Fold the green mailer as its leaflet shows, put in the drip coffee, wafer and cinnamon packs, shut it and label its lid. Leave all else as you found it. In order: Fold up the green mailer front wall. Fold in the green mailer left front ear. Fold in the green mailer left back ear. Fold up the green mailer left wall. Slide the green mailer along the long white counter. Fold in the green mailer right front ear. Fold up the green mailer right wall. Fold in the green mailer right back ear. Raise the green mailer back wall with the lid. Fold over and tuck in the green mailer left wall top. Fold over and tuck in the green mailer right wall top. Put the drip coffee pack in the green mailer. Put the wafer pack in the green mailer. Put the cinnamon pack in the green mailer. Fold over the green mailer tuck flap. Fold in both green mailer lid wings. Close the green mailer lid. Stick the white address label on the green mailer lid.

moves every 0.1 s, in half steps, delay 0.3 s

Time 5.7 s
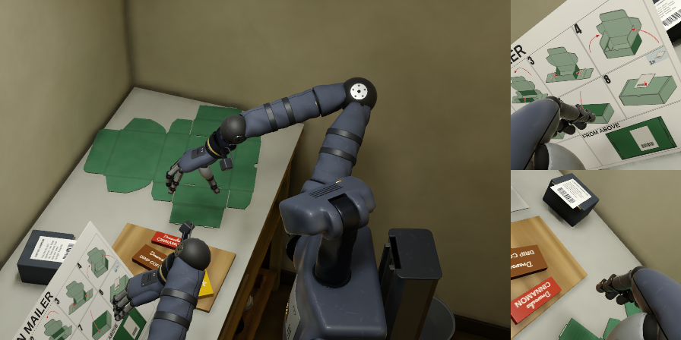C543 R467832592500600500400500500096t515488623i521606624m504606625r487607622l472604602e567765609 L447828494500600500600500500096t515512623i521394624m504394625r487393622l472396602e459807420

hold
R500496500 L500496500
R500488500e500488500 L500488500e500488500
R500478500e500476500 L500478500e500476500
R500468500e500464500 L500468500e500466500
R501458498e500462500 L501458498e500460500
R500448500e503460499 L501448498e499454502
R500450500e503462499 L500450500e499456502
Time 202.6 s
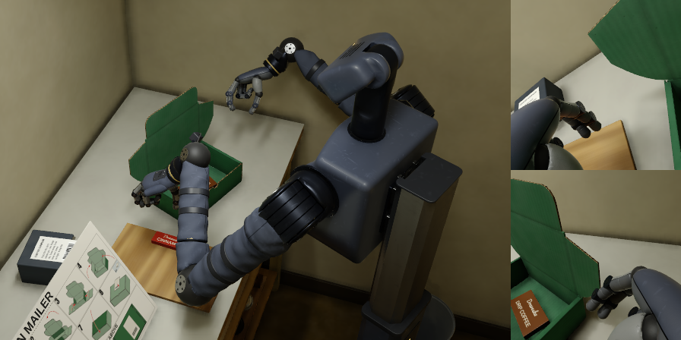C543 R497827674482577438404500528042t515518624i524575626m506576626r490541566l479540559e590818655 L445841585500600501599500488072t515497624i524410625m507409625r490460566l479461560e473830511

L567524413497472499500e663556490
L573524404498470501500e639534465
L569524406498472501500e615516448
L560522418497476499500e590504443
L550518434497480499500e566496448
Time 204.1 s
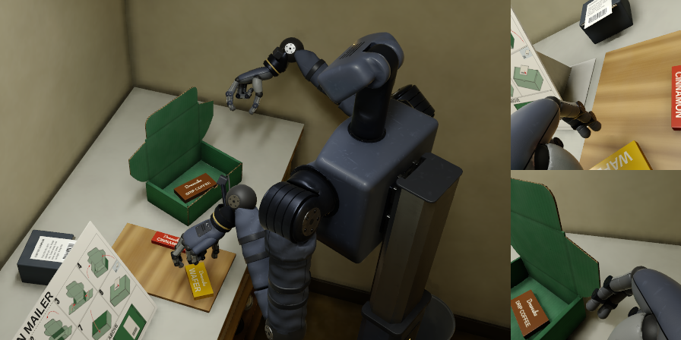C543 R498827674482577438404500528042t515518624i524575626m506576626r490541566l479540559e590818655 L471850549500600500596500528072t515497624i524410625m507409625r490460566l479461560e525845495

L498552497
L499548498t500497500i500503500m500503500
L499542498t500494500l500500499
L499536498t500498500l500499500
L500520500e499498488
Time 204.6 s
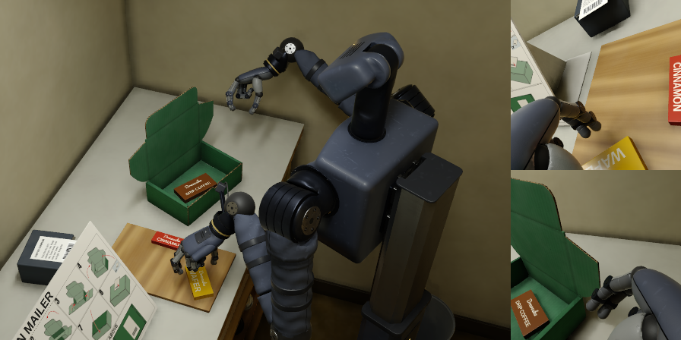C543 R498827674482577438404500528042t515518624i524575626m506576626r490541566l479540559e590818655 L471857549500600500596500529072t515497624i524410625m507409625r490460566l479461560e528845492

Lt500501500
L500500500
Lt500496500i500504500m500504500
Lt500488500i500512500m500512500l500501500
Lt500488500i500512500m500512500
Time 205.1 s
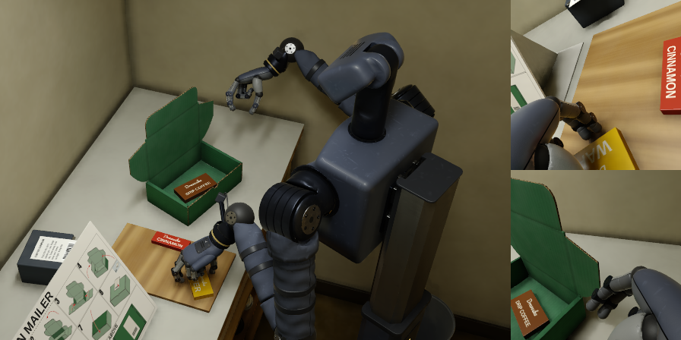C543 R498827674482577438404500528042t515518624i524575626m506576626r490541566l479540559e590819655 L470865549500600500596500529066t515494624i524413625m506412625r490460566l479460560e530844488

Lt500497500i500501500m500501500
Lt501493499i500502499m500501499r500499498l500500498
Lt501486498i499506499m500505499r500500497l501500497
Lt501483497i499509499m500508498r500500497
Lt501484497i499510499m500509498r500500497l501499497
Lt501484497r500500497
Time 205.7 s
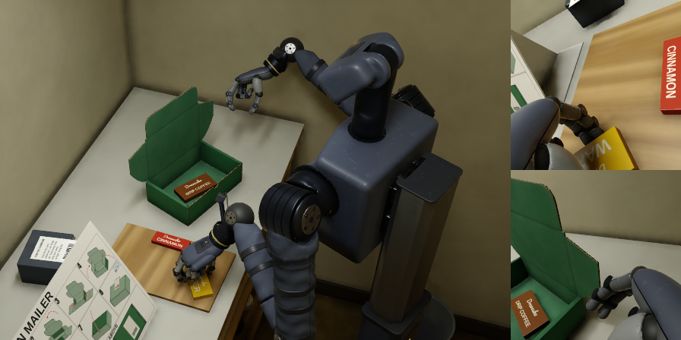C543 R498827674482577438404500528042t515518624i524575626m506576626r490541566l479540559e590818655 L470865549500600500596500529047t515483624i524421625m507421625r490460565l478461559e530844488

Lr500500497l501499498
Lm499508499r500500497l500500498
hold
Lt501483497r500499497l500500498
hold
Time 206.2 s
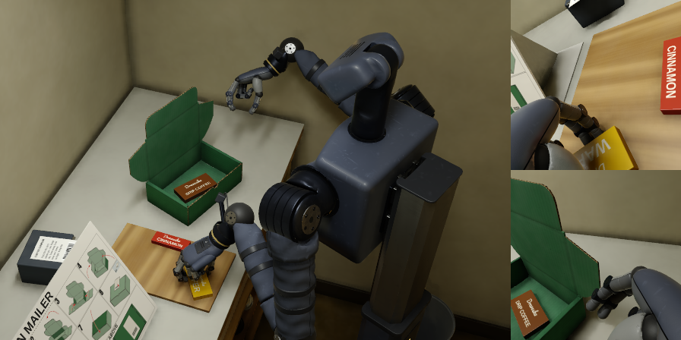C543 R498827674482577438404500528042t515518624i524575626m506576626r490541566l479540559e590818655 L470865549500600500596500529045t515482624i524423625m506423625r490460559l479460554e530844488

L500498500
L500488500r499499499l500499499
L500474500
L500456500
L500444500r500498499l500499499
L500460500
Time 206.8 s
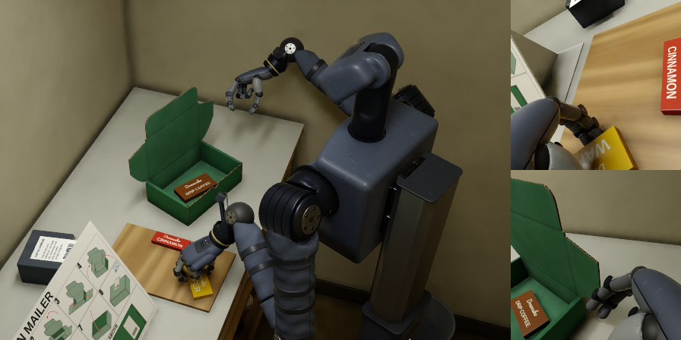C543 R498827674482577438404500528042t515518624i524575626m506576626r490541566l479540559e590818655 L470863548500600500596500529045t515482624i524423625m506423625r490459557l479460552e529844489

hold
hold
hold
hold
L499464506500502500500
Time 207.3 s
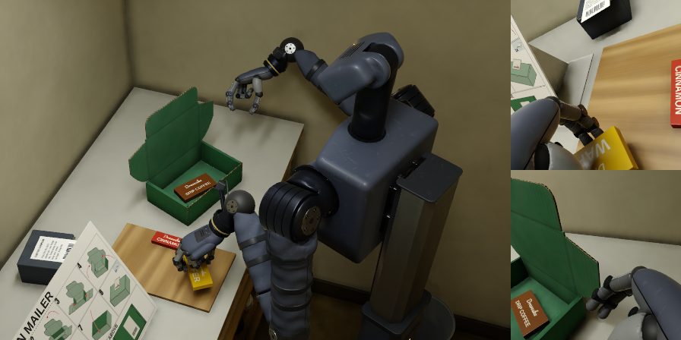C543 R498827674482577438404500528042t515518624i524575626m506576626r490541566l479540559e590819655 L470854549500600500596500529045t515482624i524423625m506423625r490457556l478458551e527845493

L500434517500506500500e503508571
L497440553500518500500e502508595
L496464590500530500500e482504590
L493482609498538501500e454498570
L493492614500540500500e438494555
L493496614500540500500e437490550
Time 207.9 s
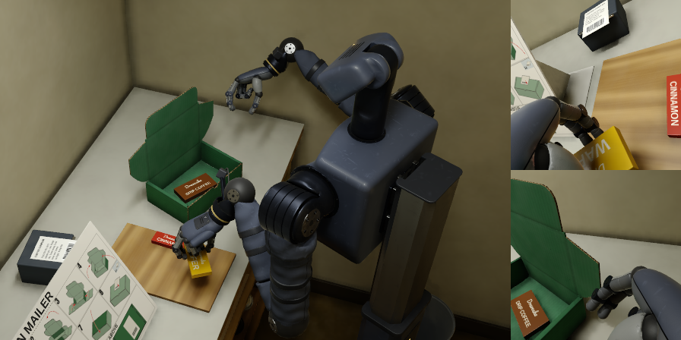C543 R497827674482577438404500528042t515518624i524575626m506576626r490541566l479540559e590818655 L470845554500600500597500523045t515482624i524423625m506423625r490457556l478458551e526846505

L493498614502540499500e431486547
L494498615502540499500e439484549
L494498615503540501500e440478551
L496496614502540499500e442474550
L495498613502540499500e447470551
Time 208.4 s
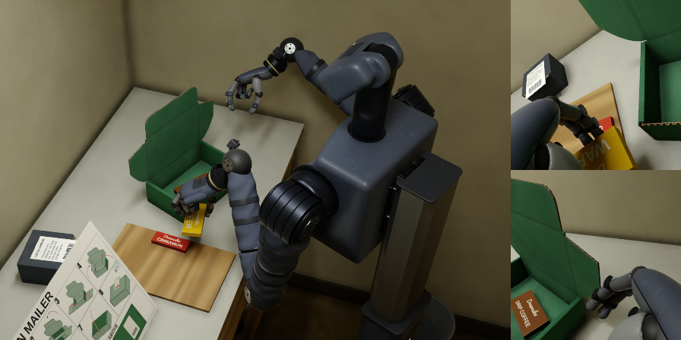C543 R497827674482577438404500528042t515518624i524575626m506576626r490541566l479540559e590818655 L468842584500600499599500487045t515482624i524423625m506423625r490457556l478458551e511844522

L493502614502540499500e443464548
L496510612503538501500e439460542
L499536598503530501500e440462526
L503564578502520499500e460474513
L505574550e489494505
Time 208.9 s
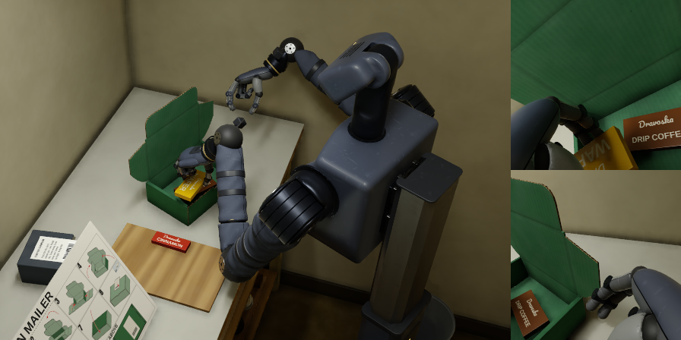C543 R498827674482577438404500528042t515518624i524575626m506576626r490541566l479540559e590818655 L467841615500600499587500452045t515482624i524423625m506423625r490457556l478458551e495836536

L508570526503502498500e509508496
L505560511
L502548503t500487498i500507499m500506498
L502528499t500496500i500502500m500502500
Lt500501500i500499500m500499500
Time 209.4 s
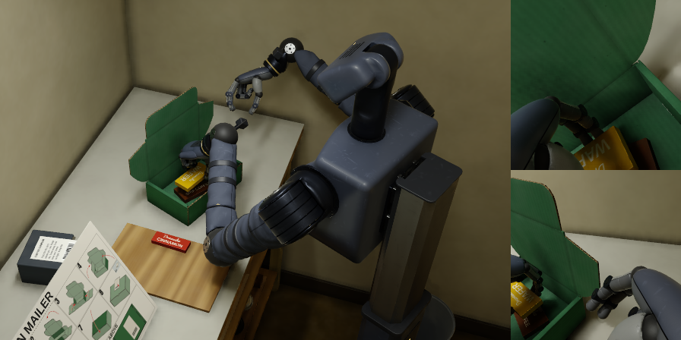C543 R497827674482577438404500528042t515518624i524575626m506576626r490541566l479540559e590818655 L467857634500600499579499438045t515482624i524423625m506423625r490457556l478458551e488831541

Lt500502500i500498500m500498500
Lt500503500i500497500m500497500
Lt500504500i500496500m500496500
Lt500506500i500494500m500495500r500502504l500502504
Li500496500m500496500r500501503l500501503
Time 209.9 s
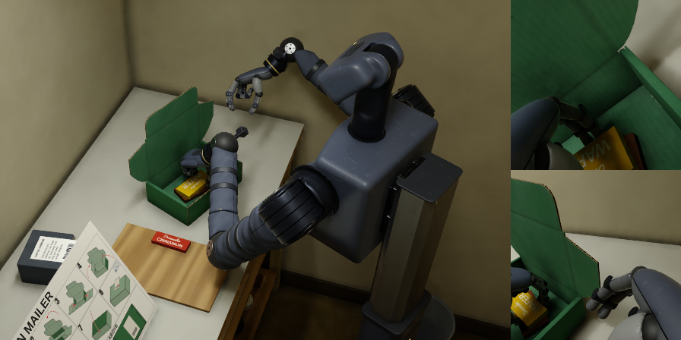C543 R497827674482577438404500528042t515518624i524575626m506576626r490541566l479540559e590818655 L467862634500600500579500438049t514485624i524421625m506421625r490457556l478458551e489832540

Lt501503500r500502506l501502506
Lr500501504l501501504
Lr500500504l500500503
Lr500500502l500500502
Lr500500502
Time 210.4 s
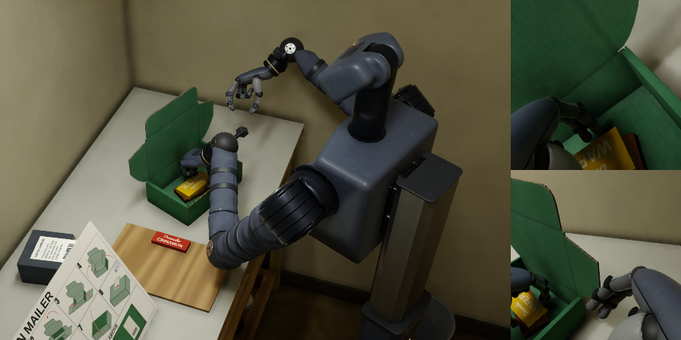C543 R498827674482577438404500528042t515518624i524575626m506576626r490541566l479540559e590818655 L467862634500600500579500438061t515491624i524415625m506415625r490459561l478461556e489832540

Lr500500502
Lr500500502l501500501
Lr500501501
L499496498r500501501
L498468497
L497438492
L494416480500502500500e471484500
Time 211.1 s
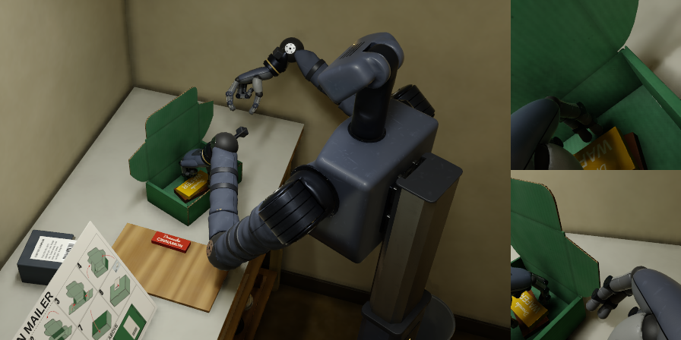C543 R498827674482577438404500528042t515518624i524575626m506576626r490541566l479540559e590818655 L468862634500600500579500438061t515491624i524415625m506415625r490460566l479461559e489832540

L484414462500508500500t500499500i500501500e439474481
L467434441500526500500t500494500i500503500m500503500r500500499l500500499e416472444
L451460422498546501500t500499500i500501500m500501500r500499500l500500501e419480410
L442482411499558498500m500501500r500499500l500500501e431484389
L441494410499564498500r500500501
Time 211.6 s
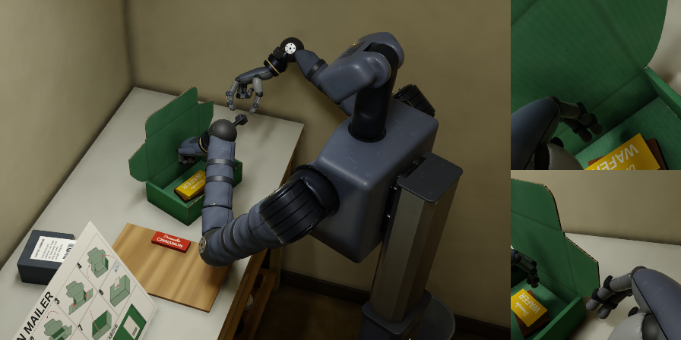C543 R498827674482577438404500528042t515518624i524575626m506576626r490541566l479540559e590818655 L465844628500600501576501434060t515491624i524416625m506415625r490460566l479461559e477827535

L441498410499566498500
L441498410499566498500
L448502410500566500500
L459510409502564499500
L491524412501560497500
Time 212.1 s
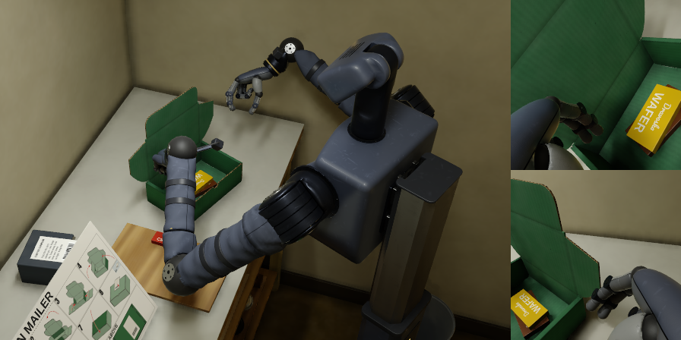C543 R497827674482577438404500528042t515518624i524575626m506576626r490541566l479540559e590819655 L452841607500600500535500406058t515490624i524417625m506417625r490460567l479461560e464823511

L523536416501552497500
L542540430500542500500
L541536447500530500500
L527522472499516498500
hold
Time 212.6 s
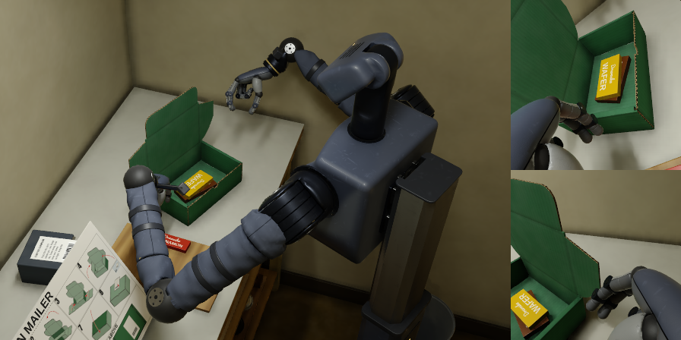C543 R497827674482577438404500528042t515518624i524575626m506576626r490541566l479540559e590819655 L447846582500600500476500403058t515490624i524417625m506417625r490460567l479461560e461814484

hold
hold
L502522499
L502546499500498500500
L500554500
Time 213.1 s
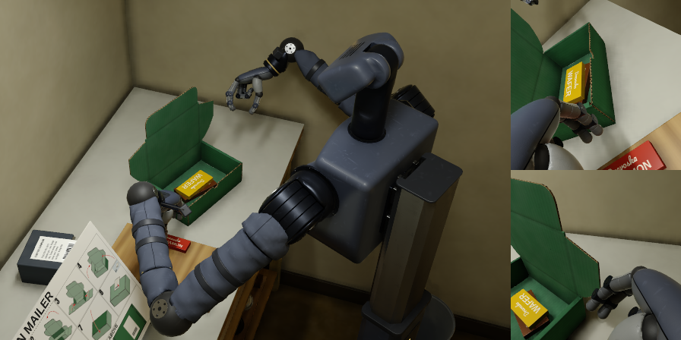C543 R497827674482577438404500528042t515518624i524575626m506576626r490541566l479540559e590819655 L452850577500600500466500406058t515490624i524417625m506417625r490460567l479461560e462814480

L501548502t500497500i500503500m500503500
L501542502t500495500m500502500r500500499l500500499
L502536499t500497500m500503500
L502522499t500494500i500503500m500503500
Lt499500500i500501500m500501500
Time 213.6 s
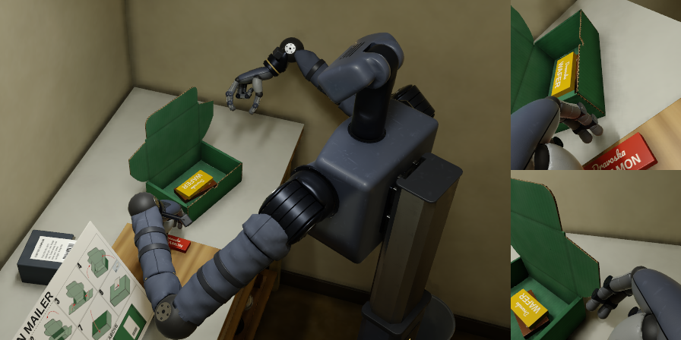C543 R497827674482577438404500528042t515518624i524575626m506576626r490541566l479540559e590819655 L452860577500600500466500406057t515490624i524417625m506417625r490460567l479461560e465817480

L500500500t500501500
R500500500 Lt500497500i500504500m500504500
Lt500489500i500512500m500512500
Lt500488500
Lt500497500i500501500m500501500
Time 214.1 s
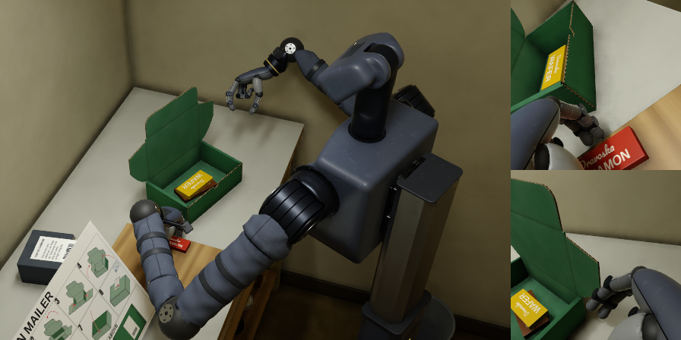C543 R498827674482577438404500528042t515518624i524575626m506576626r490541566l479540559e590819655 L452865577500600500466500406050t515486624i524421625m506421625r490460566l479461559e466819481

Lt501492498i499503499m500503498r500500499l500500499
Lt501485496i499506498m500506497r500500497l501500497
Lt501483496i499509498m500509497
Lm500508498r500500497l501499497
L500500500r500500497
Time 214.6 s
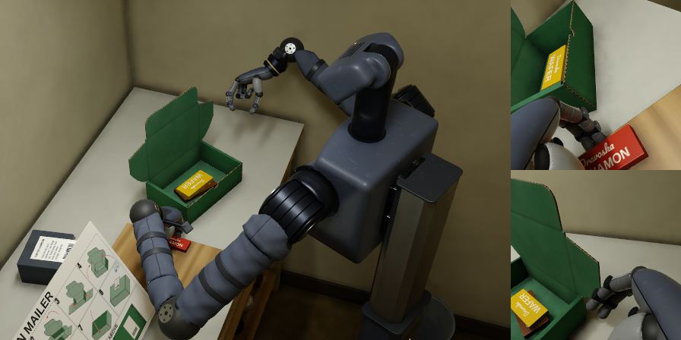C543 R498827674482577438404500528042t515518624i524575626m506576626r490541566l479540559e590819655 L452865577500600500466500406033t515477624i523429625m506429625r490460565l478461559e466819481

Ll500500498
Lr500500497l500500498
hold
Lr500499497l500499498
hold
L500498500
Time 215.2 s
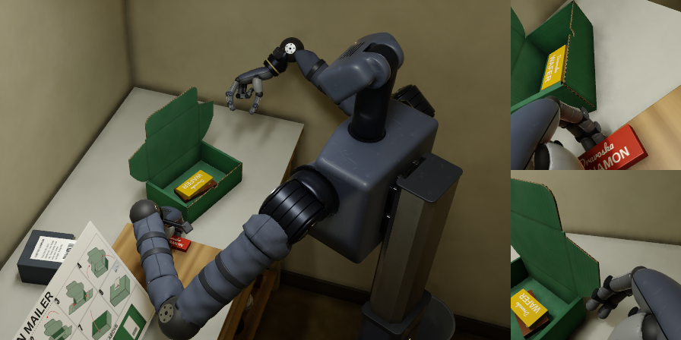C543 R498827674482577438404500528042t515518624i524575626m506576626r490541566l479540559e590819655 L452865577500600500466500406031t515476624i524430625m507430625r490460559l479460553e466819481

L500488500r499499499l500499499
L500474500
L500454500
L500444500r500499499l500500499
L500462500
L500486500
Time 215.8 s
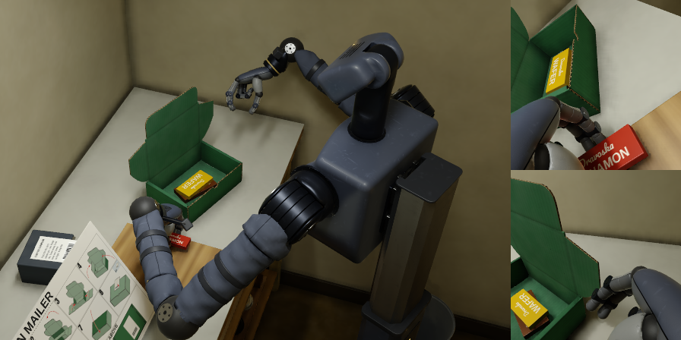C543 R498827674482577438404500528042t515518624i524575626m506576626r490541566l479540559e590819655 L452859577500600500466500406031t515476624i524430625m507430625r490458557l478458552e465817480

L500498500
hold
L500496500500498500500
L501466504500496500500
L503438512500490500500
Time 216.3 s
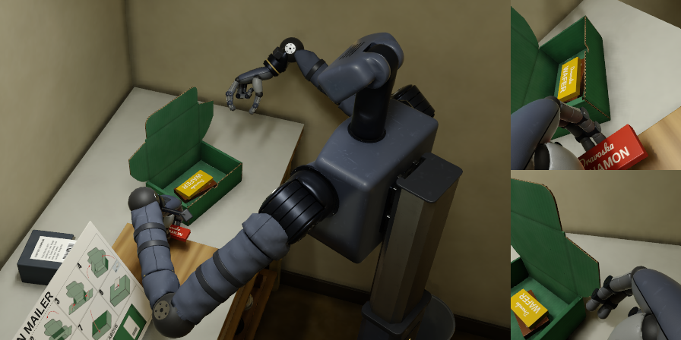C543 R498827674482577438404500528042t515518624i524575626m506576626r490541566l479540559e590819655 L452854577500600500466500406031t515476624i523430625m507430625r490458556l478459551e464815480

L511442544500468500500
L518462575498446501500e502528564
L523480593500434500500e513544586
L522490596500430500500e522546599
L521494597501428502500e528544612
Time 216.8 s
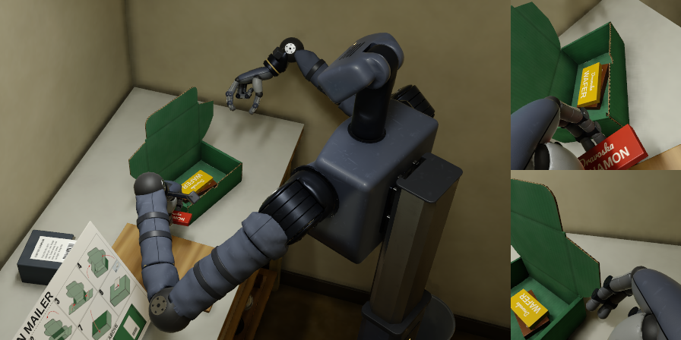C543 R497827674482577438404500528042t515518624i524575626m506576626r490541566l479540559e590818655 L454843586500600500489500401031t515476624i524431625m507430625r490458556l478459551e462817488

L522494596501428502500
L522496596501430502500
L523502598500432500500
L526522594498440501500e532496611
L524544585499452503500e529490589
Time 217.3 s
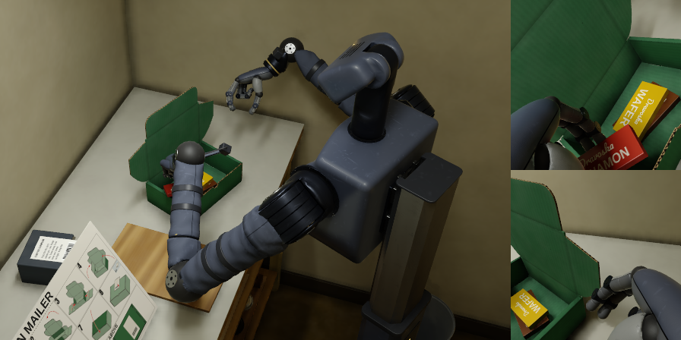C543 R497827674482577438404500528042t515518624i524575626m506576626r490541566l479540559e590819655 L459842609501600500547500412031t515476624i524431625m507430625r490458556l478459551e468826511

L516558559499472503500e531500552
L511562534
L506558513
L502546503t501488498i500506499m499505499r500499500
L500526500t500496500i500502500m500502500r500499500
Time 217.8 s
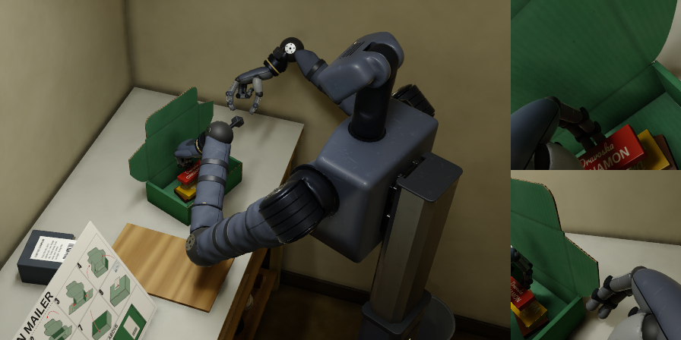C543 R498827674482577438404500528042t515518624i524575626m506576626r490541566l479540559e590818655 L465853631500600499579500439031t515476624i524431625m507430625r490458556l478459551e478827538

Lt500501500i500499500m500499500r500501500
Lt500502500i500498500m500498500r500501500
Lt500503500i500497500m500497500
Lt500504500i500496500m500496500
Lt500505500i500495500m500494500r500500503l500501503
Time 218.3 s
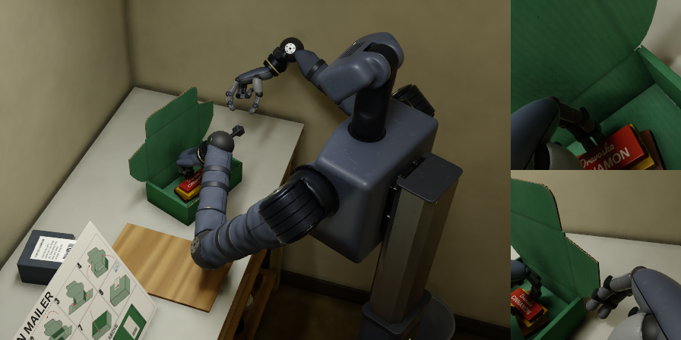C543 R498827674482577438404500528042t515518624i524575626m506576626r490541566l479540559e590818655 L465859631500600500579500438035t515479624i524429625m506429625r490458556l478459551e480828537

Lt500504500i500495500r500501504
Lr500501507l501502506
Ll501501503
Lr500501505
Lt500501500r500500502l500500502
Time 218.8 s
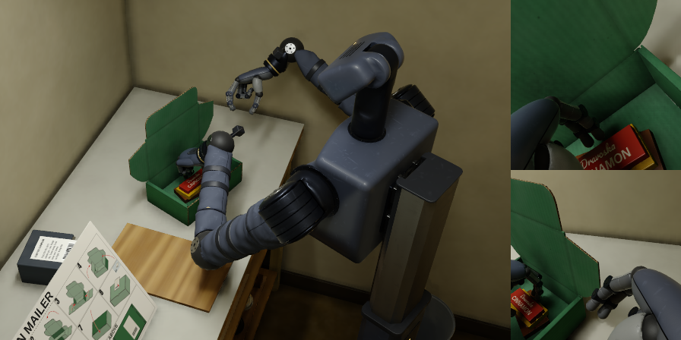C543 R498827674482577438404500528042t515518624i524575626m506576626r490541566l479540559e590818655 L465859631500600500579500438047t515484624i524422625m506422625r490459561l478460554e480828537

Lr500500502l500501502
Ll500500502
Ll501500502
hold
L499494498
L498464494
L495432486502500499500
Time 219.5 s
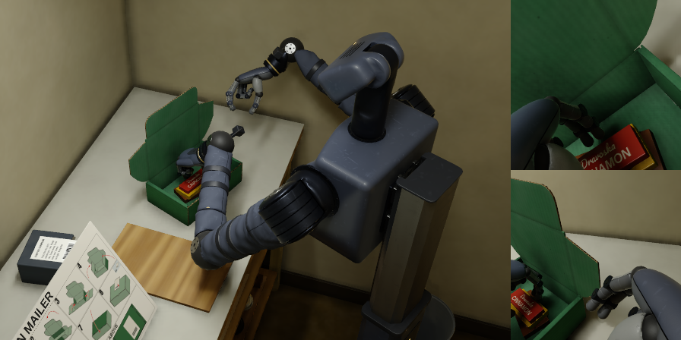C543 R498827674482577438404500528042t515518624i524575626m506576626r490541566l479540559e590818655 L465859631500600500579500438048t515485624i524422625m506422625r490460566l479461559e480828537

L482416466505502497500
L465418442509506489500t500499500e457488452
L444436422517514479500t501494500i500502500m500502500r500500499e451494415
R495496493502502499500t500498500i500502500m500502500 L427456412526520470500t500497500r500501500
R484482472514508500500 L421468406530522465500t500494499i500503500m500503499r500500499l500500499
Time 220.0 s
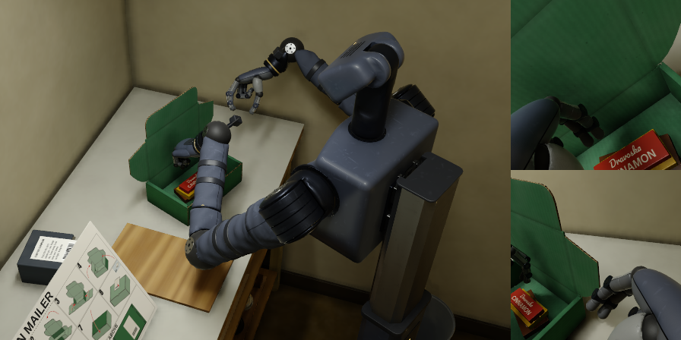C543 R498827674482577438404500528042t515518624i524575626m506576626r490541566l479540559e590818655 L461842624504600504577499437048t515485624i524422625m506422625r490460566l479461560e474826532

R471466447527514501500t500498500 L421470409530522465500t500501500i500501500m500501500r500500501l499500500
R462454427537518501500 L421470409530522465500l500500501
R457448416543522502500 L422472411531522464500l500500501
R451446410544522504500e458508488 L429474420529518468500
R448446410544522504500e432506486 L440480434524516474500
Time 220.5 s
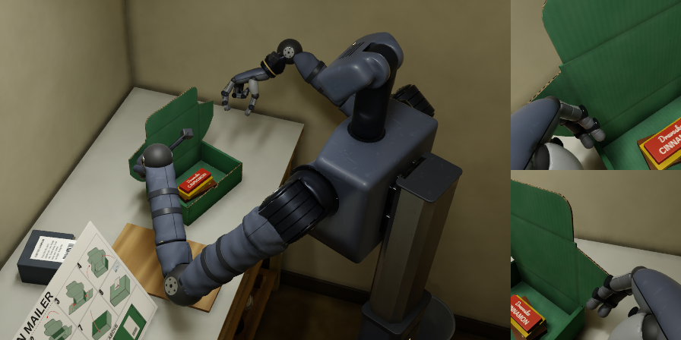C543 R493823667478584451406496535046t515516624i524577626m506577626r490541566l479540559e592820654 L444833603532592523564497423041t515480624i524424625m506424625r490460566l478461559e467825508

R449444411546524503500e412496485 L467488462513510484500r500500499
R450446416546524503500 L490496490505504494500
R445444426544524504500
R438442445541524506500t500501500i500498500m500499500 L503500501
R430444487528520510500t500502500m500498500
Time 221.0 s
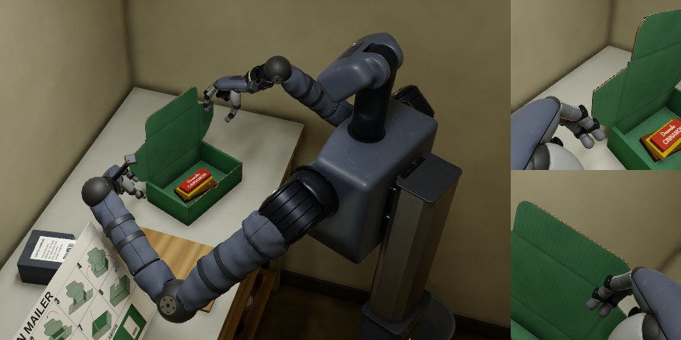C543 R479809644469595495416475548046t515516624i524577626m506578626r490541566l479540559e578821651 L430827587554577534553500415043t515482624i524424625m506424625r490460566l478461560e464821494

R424450528517514510500
R431458547508510509500e462446519
R446466545506508508500e475448524 L502500503
R470480530e489472512
Re498494504
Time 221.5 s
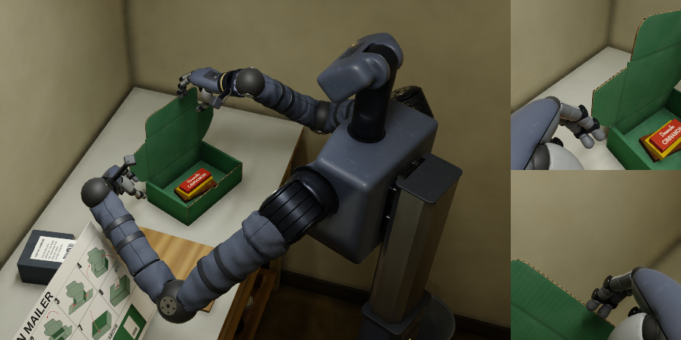C543 R459793642465590527428456554043t515518624i524575626m506576626r490541566l479540559e551808648 L430827587554577534553501415043t515482624i524424625m506424625r490460566l478461560e465821494

R500498500501500502500
hold
hold
R501502502
hold
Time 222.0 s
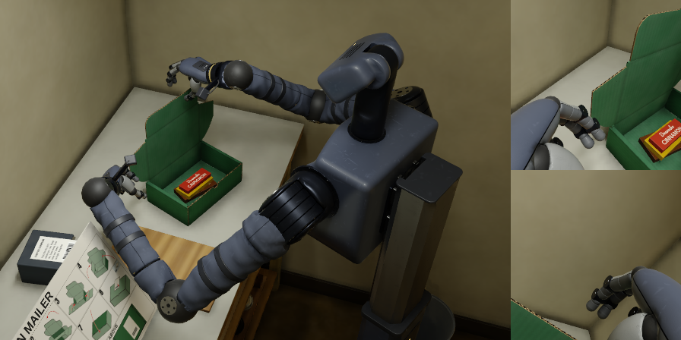C543 R455790645463588529430453554043t515518624i524575626m506576626r490541566l479540559e550805649 L431827587554577534553501415043t515482624i524424625m506424625r490460566l478461560e464822494

R500506500t500502500i500497500m500498500 L495498506503488498500
R498518501501500502500t500509499i499494499m500495499r500500499l500500499 L484494516510468493500
R498528504t500505500i500495500m500495500r500499500l500499500 L479492522514454488500t500497500i500501500m500501500
R499532503501500502500t500502500i500497500m500498500 L478490527517448486500t501488498i499505499m500505499r500500498l500500498
R498532501502500503500t500508499i500494499m500495499r500500499l500500499 L477488530520446486500t500496500i500502500m500502500r499500500l500500499e545538516
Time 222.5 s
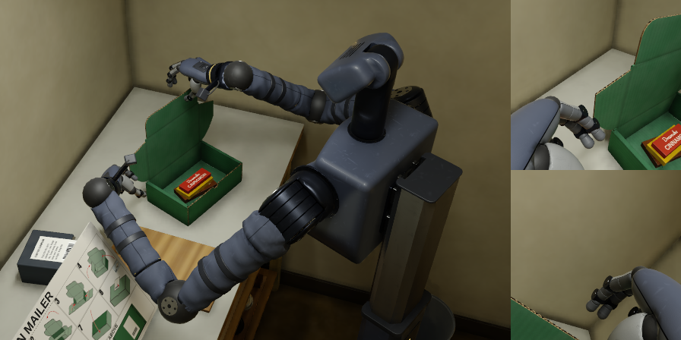C543 R455792645463588529431452554037t515521624i524572626m506573625r490541566l479540559e550806649 L429826589552574543562502421043t515482624i524424625m506424625r490460566l478461560e466823494

R497532502t500503500i500497500m500496500r500500501l500500501 L477490530519444489500t501488498i499506500m500506499r500500499l501500498e550540527
R499528503502500503500t500505499i500496499m500496499r500501500l501500500 L479490529518446488500t499505501i500500501m500500501r500500501l501500501e551540535
R503520501505500507500t500500501i500498501m500498501r500500501l500500501 L480490528516448489500
R505514497507500510500t500502500i500496500m500496500 L486492522513460491500t499507501l500500501
R507508495508500512500i500496500 L493496512507480495500m500499500
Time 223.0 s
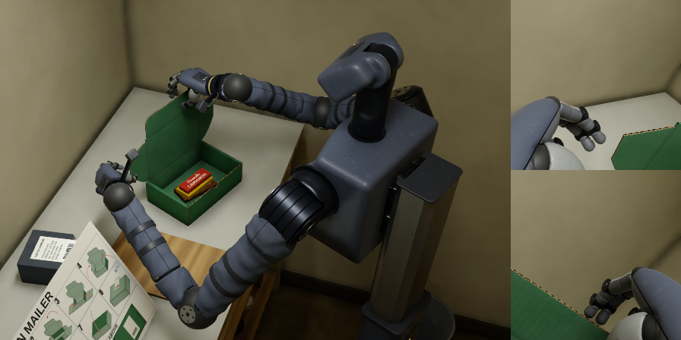C543 R454800646461587531432451554024t515528624i524566625m506567625r490540566l479539559e554810648 L422824597533560572590503457027t516472623i523429625m506429625r490460565l479461558e475831497

R508504494508500509500t500504500i500494500m500495500
R505504494508500509500m500496500
R505504494507500510500t500503500i500495500m500496500
R508506494507500510500t500503500i500500499m500495500
R510506493511500512500t500504500m500495500
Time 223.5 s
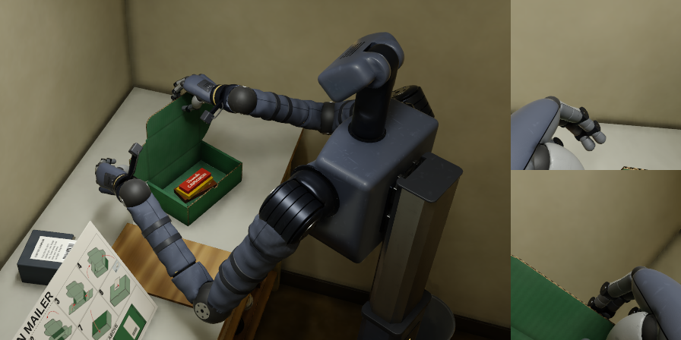C543 R456802646454581536436441550015t515531624i524560626m506562625r490540566l478539560e558814648 L419822601518553583598500479036t515479624i523428626m506427625r490460566l479461560e483836505

R512512489514500517500i500501500m500495500
R519518485519500524500t500504500i500501500m500495500e543528495
R528528481524500532500t500501500m500499499e555536489
R529538478527500535500t501509497i499494498m500495497r500500499l501500498e560540481
R525548480525500534500t502518493i497487496m499490494r500500497e553538478
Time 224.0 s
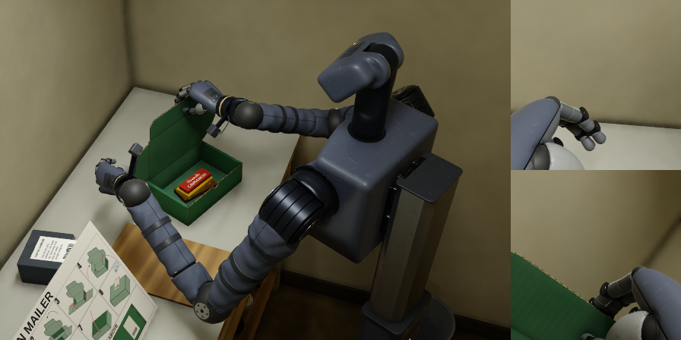C543 R458804643442568545447426542007t516537624i524561625m506555626r490540566l478539560e566820647 L419822601518553583598500478036t515479624i523428626m506427625r490460566l479461560e483836505

R519550485523500526500t501508497i499493498m499494498r500500499l500500499
R510548490515500514500t500496502i500501501m500500501r500500501l499500501
R504546495506500505500t500492502i501505501m500501500
R501546497501500502500t500491502i501504500m500500499
R499542498t500493500i500502499m500497497
